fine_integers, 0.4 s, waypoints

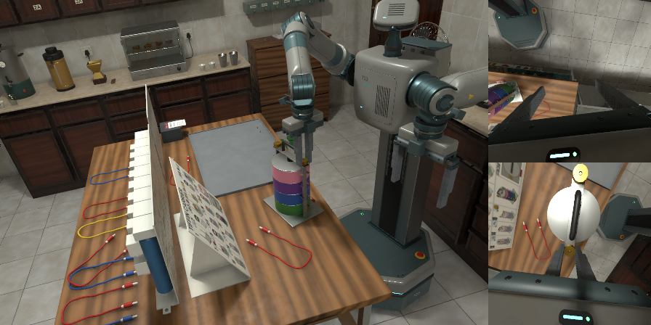R 599 141 254, 0 0 -100, -100 1 0, 27. L 506 502 305, 0 0 -100, 0 100 0, 128. Base. Camera 1219 963 915, -37 -76 -53, -86 49 -11
59939,14110,25420,-22101,22304,-4,2678,50632,50201,30506,10,-31394,25,12800,0,0,0

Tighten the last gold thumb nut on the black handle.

59913,14098,25530,-21973,22481,-67,3678,50617,50113,30555,10,-31409,9,12800,7,-19,4
